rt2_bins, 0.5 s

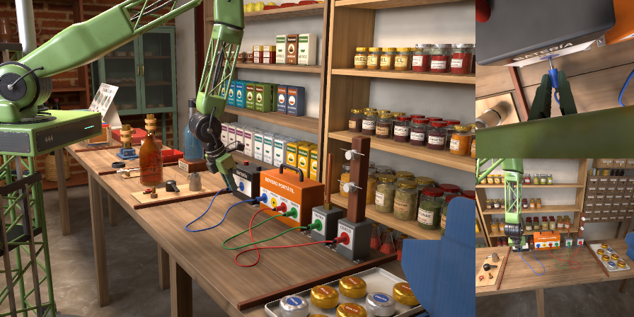R 648 236 45, 30 29 -91, 70 -72 0, 13. Base. Camera 1016 -1151 501, -24 94 -24, 97 25 0

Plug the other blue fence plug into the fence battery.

0 142 142 128 128 128 128 254 128 128 128
